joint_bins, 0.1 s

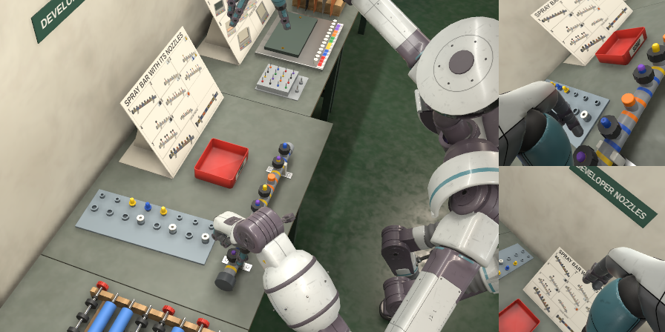R joints 147 47 -62 105 82 -108 54, 681 -194 501, 0 0 -100, 100 0 0, 119, tips 21 -14 152, 30 130 154, 6 130 155. L joints 74 51 -20 117 71 -86 -2, 695 267 101, 1 0 -100, -74 67 -1, 35, tips 14 -17 153, 22 -91 155, 9 -54 93. Torso joints 268. Base. Camera 607 1160 1398, 4 -68 -73, -99 -10 4

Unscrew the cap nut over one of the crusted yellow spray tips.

128 128 128 128 128 128 128 255 128 128 128 128 128 128 128 128 128 126 130 129 128 129 129 127 78 129 125 128 128 128 128 128 128 128 128 128 128 128
